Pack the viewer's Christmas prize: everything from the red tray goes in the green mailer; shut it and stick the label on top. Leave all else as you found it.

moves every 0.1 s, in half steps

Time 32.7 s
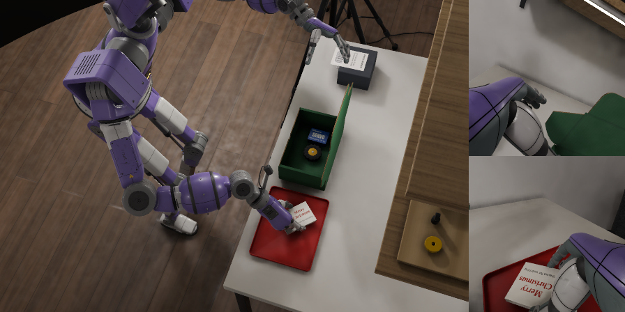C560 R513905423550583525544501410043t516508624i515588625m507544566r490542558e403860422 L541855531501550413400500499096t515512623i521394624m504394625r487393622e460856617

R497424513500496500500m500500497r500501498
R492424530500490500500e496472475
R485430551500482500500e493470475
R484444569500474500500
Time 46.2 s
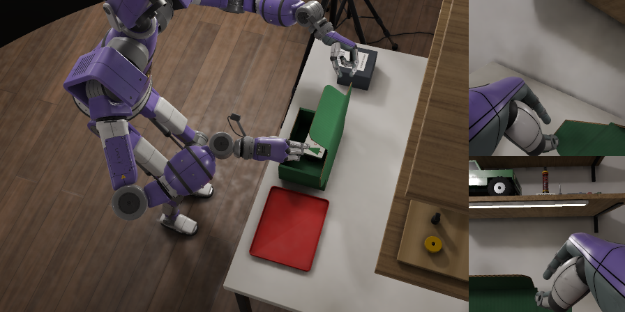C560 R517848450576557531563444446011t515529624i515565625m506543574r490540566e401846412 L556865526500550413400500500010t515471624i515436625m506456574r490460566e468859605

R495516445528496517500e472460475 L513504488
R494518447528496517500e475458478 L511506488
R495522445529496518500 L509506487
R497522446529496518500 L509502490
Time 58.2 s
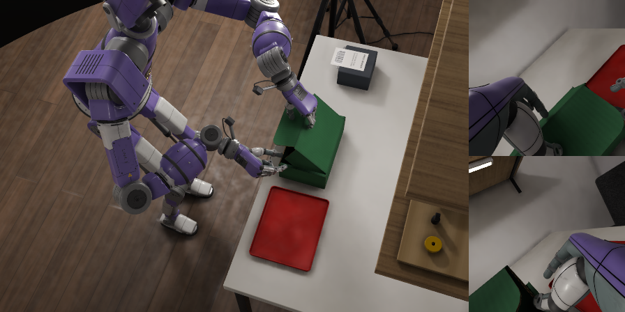C560 R504879455589540522527492404018t515523624i515569626m507543568r490542561e396862424 L519866484500600500418500557029t515484624i515423625m507457574r490460566e492840570

R566498443501470523500m500500502r500499505e528432444
R594498457500470524500m500500502e559444467
R604500469500470524500m500500502r500499502e577450482
R605504478501470523500m500500502e588450495
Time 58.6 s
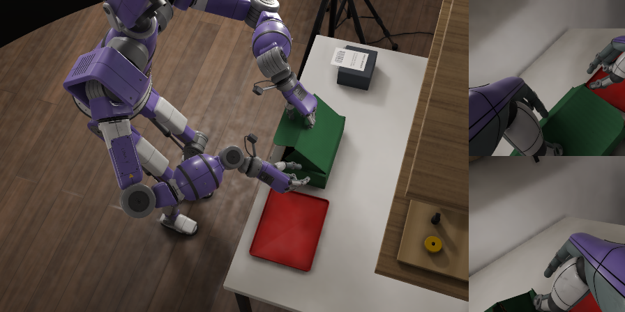C560 R521880446574554541549500413018t515524624i515570626m507543570r490541566e406850415 L519866483500600500418500557029t516484624i515423625m507457574r490460566e492840570

R599512494501470523500m500500502e594452505 Lt500499500
R591520508500470524500m500500502e599452518 Lt499499500
R585530527500470524500m500500502e603452532
R573534541500472521500 L501502501499500499500t499500500
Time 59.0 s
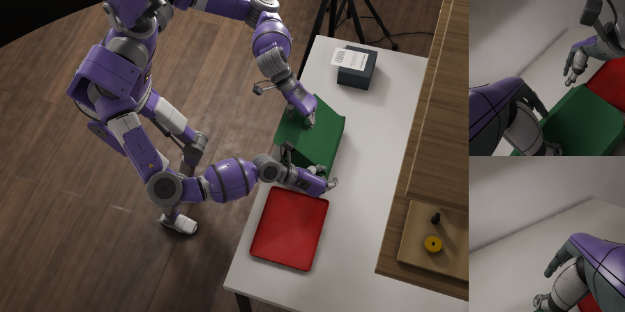C560 R540884447552563557567511426018t515524624i515570626m507543573r490540566e427839418 L519866483500600500418500557029t515484624i515423625m507457574r490460566e492839570

R556532542498478517500m499501502 L499506501495500493500
R540526536498484514500 L496510504491498486500
R533526532499484513500 L493512505489498482500
R529524531501486511500 L495514503487498481500
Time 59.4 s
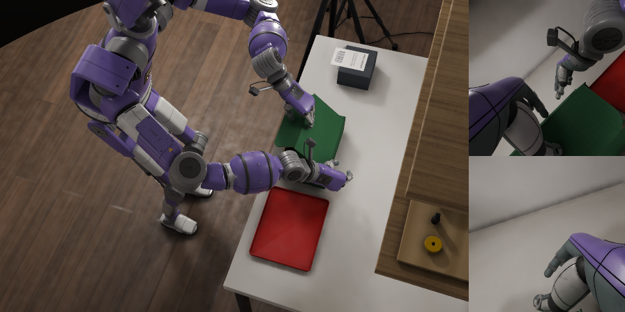C560 R550890455536568564575519437018t515524624i515570626m506544574r490540566e442835428 L519867484509599494418510556029t515483624i515423625m507457574r490460566e491842574

R514522536499488510500 L497516503486498477500
R494520537499492507500 L497518503481500473500
R490514523 L495520503480500469500
L493520502480500469500e471534536
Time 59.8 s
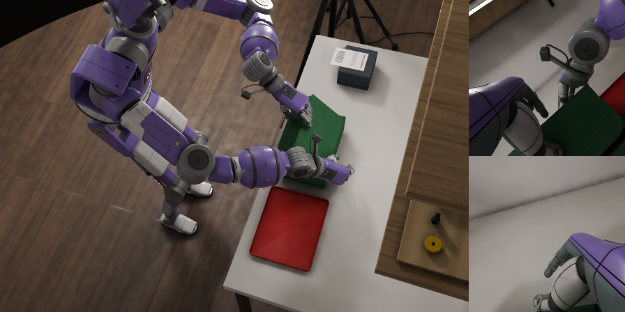C560 R550894462529570566578523442018t515524624i515570626m506544574r490540566e446836433 L518870484527594482422533553030t514484624i515423625m507457574r490460566e486849580

L496518502483500474500e475528528
L496516502486500480500e477526523
L497514500487500481500t501499500
Rt499499500 L497514500487500481500
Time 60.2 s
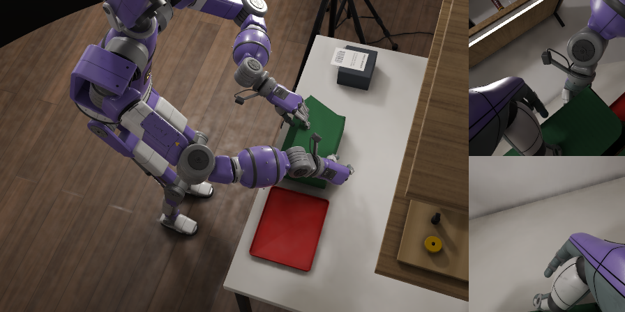C560 R550894462528570566578523442018t516524624i515570626m506544574r490540566e446836433 L518872484542586471429551548030t514485624i515423625m507457574r490460566e481855585

L497518500484500475500t502498500
L496522502481500470500
L496524502480500469500
L496526502480500469500e457536513
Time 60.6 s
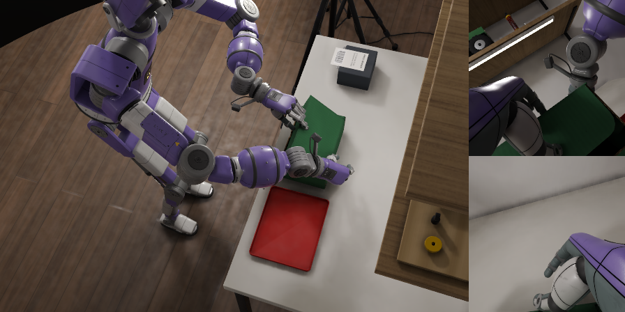C560 R550894462528570566578523442018t516524624i515570626m506544574r490540566e446836433 L517875484558572461440570540029t515484624i515423625m507457574r490460566e473862589

Rt498498500 L493530502481500470500e461532508
L489530501484500475500
L487530502489500482500t500499501
L489526504494502492500
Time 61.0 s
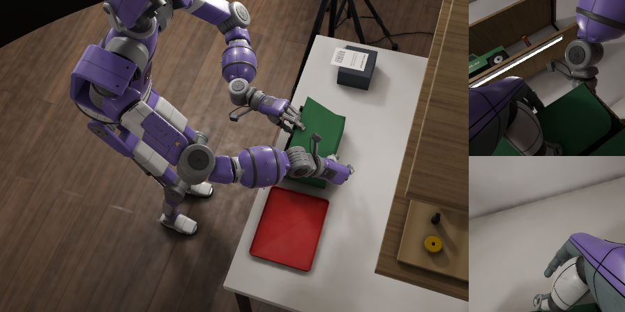C560 R550894462528570566578523442018t515524624i515570626m506544574r490540566e446836433 L516880485569556454454583531030t515483624i515421625m507457574r490460566e466868590

L492516503503500508500t500496500i500504500
L493504502514500523500t500492498i501508499m500500497r500499498
L496498502520500528500t500493499i501508500r500500497
L496500502522500530500t500496499i501507499m500500497
